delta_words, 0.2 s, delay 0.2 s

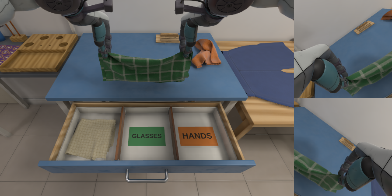R 140 290 464, 1 100 2, -6 -2 100, 0, tips 22 47 152, 29 66 155, 6 64 153. L -151 289 463, 0 100 1, -5 1 -100, 0, tips 23 -46 153, 30 -66 155, 6 -65 154. Base. Head 0 50. Camera 598, 0 77 64, 100 0 0

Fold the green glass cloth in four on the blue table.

R right 4 down 24 near 79 tipnear 1t502515495i500487495m500496498 L right 4 down 22 near 79 tipnear 1t501482494i500514495m500506498 B500500500 E500500
